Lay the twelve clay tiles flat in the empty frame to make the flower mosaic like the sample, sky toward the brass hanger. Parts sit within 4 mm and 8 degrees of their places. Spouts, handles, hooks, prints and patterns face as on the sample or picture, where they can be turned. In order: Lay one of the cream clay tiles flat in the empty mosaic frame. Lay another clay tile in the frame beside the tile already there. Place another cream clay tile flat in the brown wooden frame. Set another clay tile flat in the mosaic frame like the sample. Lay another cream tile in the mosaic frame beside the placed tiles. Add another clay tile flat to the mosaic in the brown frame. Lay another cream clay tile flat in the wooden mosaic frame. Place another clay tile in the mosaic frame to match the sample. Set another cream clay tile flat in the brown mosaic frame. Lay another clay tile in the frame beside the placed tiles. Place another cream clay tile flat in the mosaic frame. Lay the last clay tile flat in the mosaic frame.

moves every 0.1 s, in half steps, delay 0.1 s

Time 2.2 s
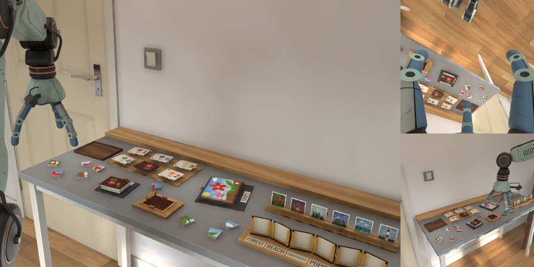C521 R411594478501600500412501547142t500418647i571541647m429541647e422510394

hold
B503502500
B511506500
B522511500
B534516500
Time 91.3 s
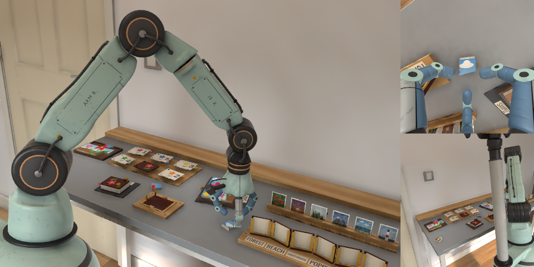C521 R531654479500600500494500600044t500469633i526516632m475515632e470531475

R500520500t500501500i500499501m500500501
R500510500i498499500m502499500
Rt500502500i497498500m503499500
Rt500501500i500500501m499500500
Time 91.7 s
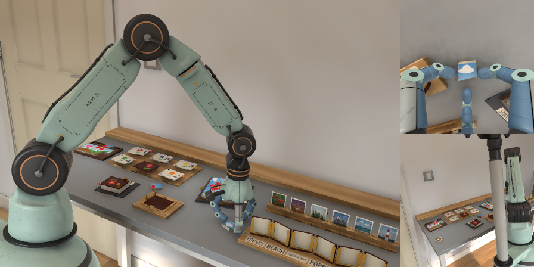C521 R531659479500600500493500600041t500470633i524514632m476514632e472532476

Rt500505500i496498500m504498500
Rt500505500
Rt500505500i496498500
Rt500499500i499499500m500499500
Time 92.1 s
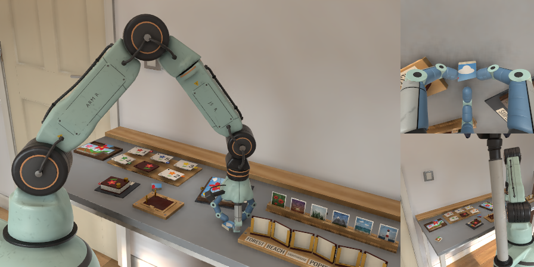C521 R531658479500600500493500600034t500475633i522513633m479512632e472532476

Rt500500499i497497498m501499499
hold
Rt500503499m502499499
hold
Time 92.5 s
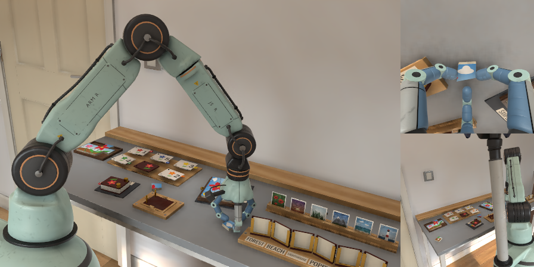C521 R531658479500600500493500600033t500473633i521513632m480511631e472532476

Ri498497499
R500498500
R500488500
R498474501
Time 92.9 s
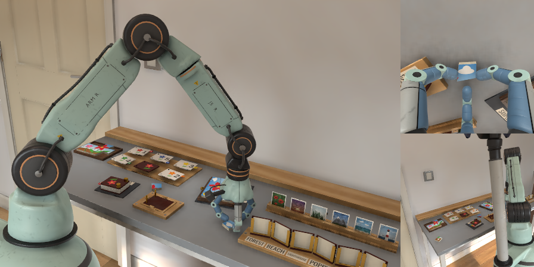C521 R531658479499600500493500600032t500474633i521513633m481510631e472532476

R492456509500506500500
R482446520500514500500
R465460539500524500500
R448480556500536500500
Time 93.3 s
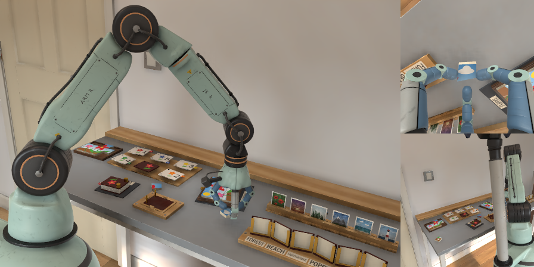C521 R529649482500600500501500600032t500474633i521513633m482510631e466528476

R430492576500548500500
R420498586501556502500
R417500591501560502500
R416500593501560502500
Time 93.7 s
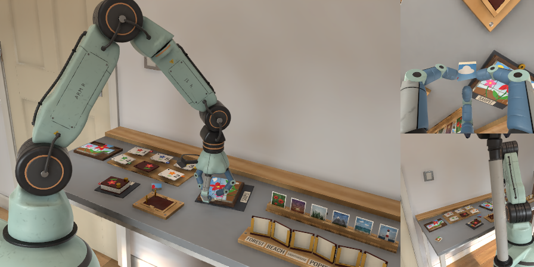C521 R511647502501600500542500591032t500474633i521513633m482510631e453522481

R412500595501560502500
R413500592501560502500
R414500594501562502500
R412502595503562503500
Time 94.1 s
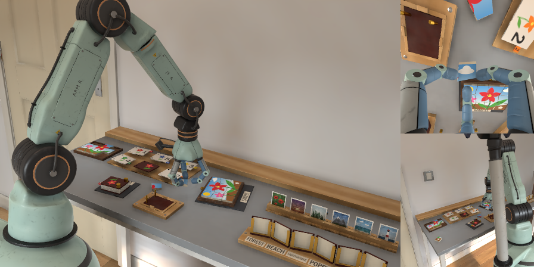C521 R492647522501600499578499563032t500474633i521513633m482510631e444521486

R414502594503560503500
R414500594501562502500
R416500593501562502500
R412500595501562502500
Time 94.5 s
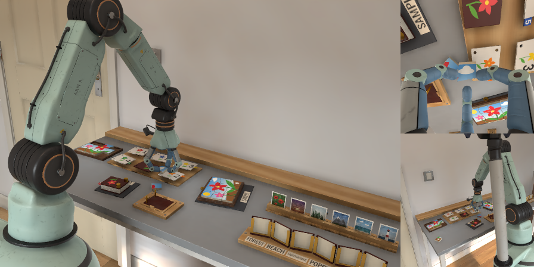C521 R476647540501600500596499528032t500474633i521513633m482510631e440521491

R412500595500562503500
R414500594501560502500
R414502594501560502500
R412502595501562502500
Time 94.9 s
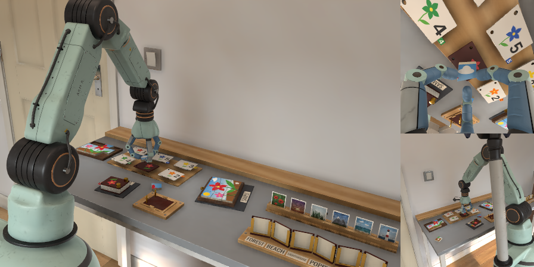C521 R457647560501600499598499482032t500474633i521513633m482510631e436524499

R416500593501562502500
R414500594501562502500
R416502593501560502500
R416504593501560502500
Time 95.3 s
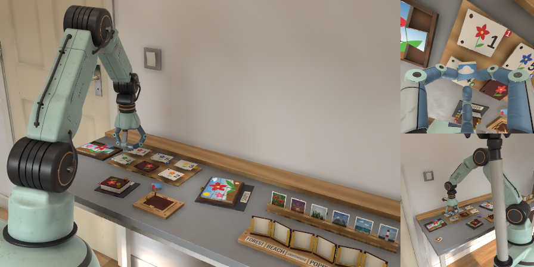C521 R439647580501600499580499440032t500474633i521513633m482510631e430531510

R428510580501552502500
R441518564501542502500
R459522544501530502500
R474520529501518502500
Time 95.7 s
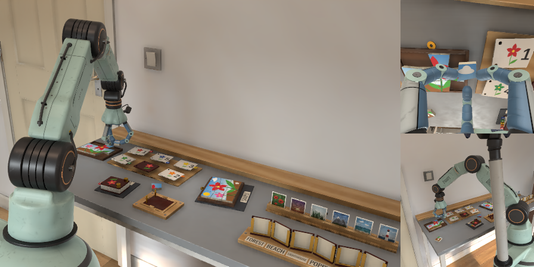C521 R424650596500600499554499416032t500474633i521513633m482510631e424540522

R490512513503508500500
hold
R500500497500500500500
hold
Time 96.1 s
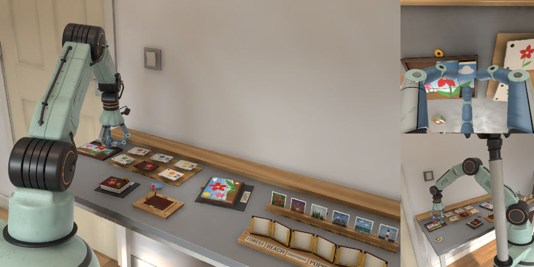C521 R422652599500600500549500413032t500474633i521513633m482510631e422544525

R500500500
R500502500
R500508500500502500500
R500514500
R500514500
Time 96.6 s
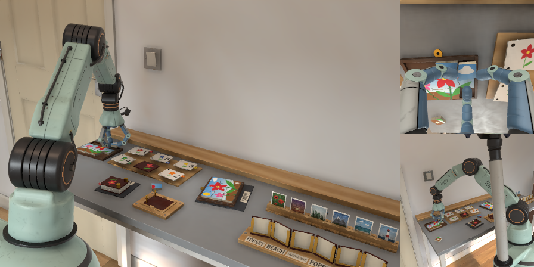C521 R422653599500600500549500413032t500474633i521513633m482510631e422544525

R500512500
R499506498
R496502498
R495500497
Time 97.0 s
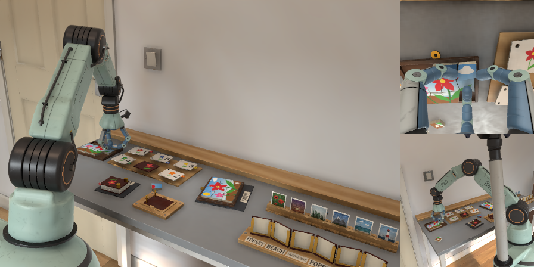C521 R421655599500600500549500413032t500474633i521513633m482510631e422545526

R495502497
R497504500
R500506500t500502499i499497499
Rt500501500i500499500
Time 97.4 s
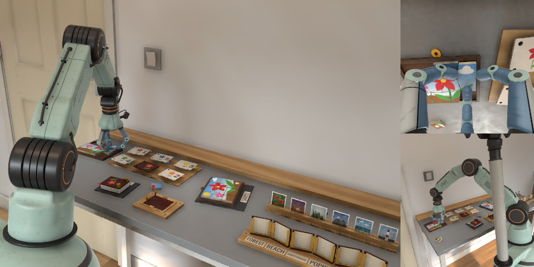C521 R421656598500600500549500413032t500474633i521513633m482510631e422545526

R500502500t500499500i501501500m499501500
Rt500496500i503502500m497502500
Rt500495500i504502500m496502500
Rt500498500m495503501
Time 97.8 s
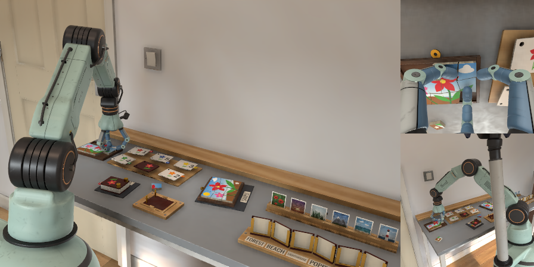C521 R421656598500600500549500413036t500472633i523514633m480512631e422545526

hold
Ri501500500
hold
Rm499501501
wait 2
R500488500
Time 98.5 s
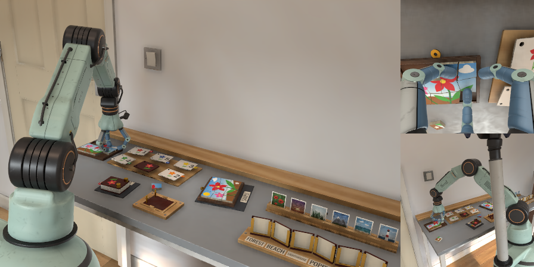C521 R421656598500600500549500413042t500471633i525515633m475514633e422545526

R500476500t500498500i502501500m497501500
R497472497500494500500
R493474495500486500500
R486484493500470500500
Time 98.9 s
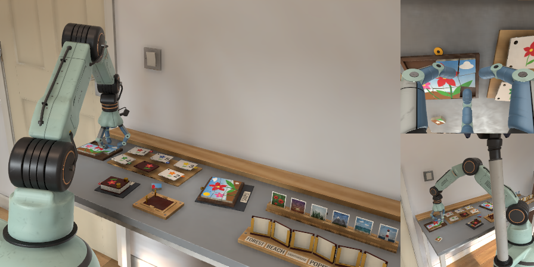C521 R421652598500600500550500413045t500470633i526516633m473515633e422543524

R480494491500454500500
R473500486500438500500
R468500480500426500500
R465500480500422500500
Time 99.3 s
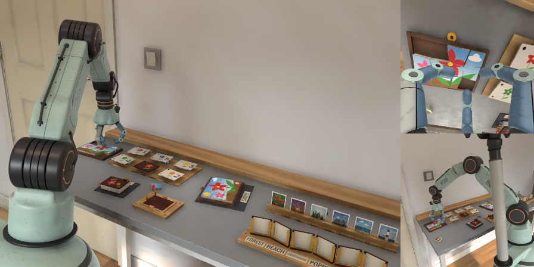C521 R416650596500600500576500435046t500469633i527516633m473516633e420541523

R465500480500418500500
R465500479500418500500
R462500479500418500500
R462500479501418502500
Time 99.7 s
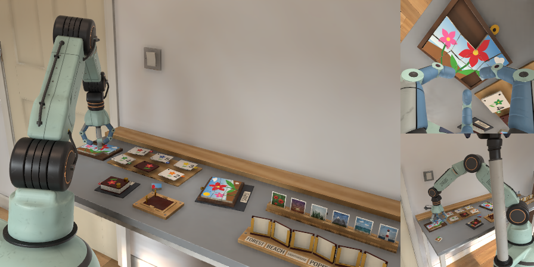C521 R409650591501600500599499490046t500469633i527516633m473516633e417538520

R465500480501418502500
R465500480500416500500
R465500480500418500500
R464500481500416500500
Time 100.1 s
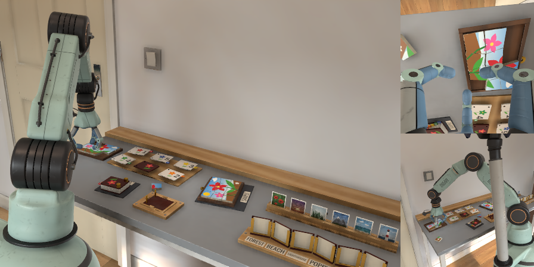C521 R401650587500600500587500549046t500469633i527516633m473516633e414536518

R465500480500418500500
R462500479500416500500
R462500479500416500500
R464500478500418500500
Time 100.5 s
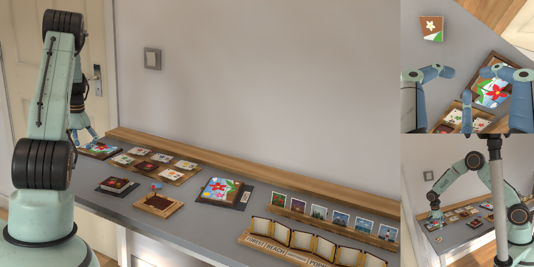C521 R393650583500600500542499591046t500469633i527516633m473516633e411534516

R465500480500420500500
R465500480500418500500
R465500480500416500500
R462500479498416501500
